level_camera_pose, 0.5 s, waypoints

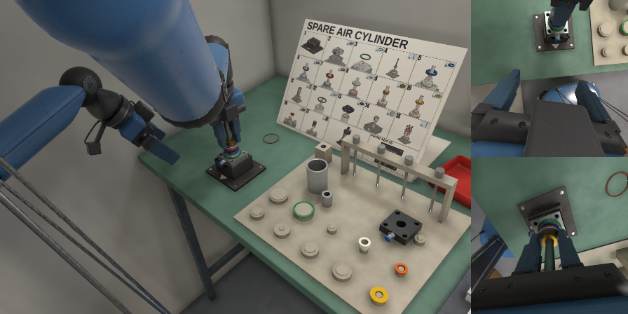R -98 528 744, 0 100 0, 85 0 53, 30. L -236 476 677, 45 86 23, 45 0 -89, 94. Base. Camera 1431, -10 61 78, 99 15 0
R476632436500600500585500553030 L441619419545586523545500411094 B500500500

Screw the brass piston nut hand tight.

R476632436500600500528500596030
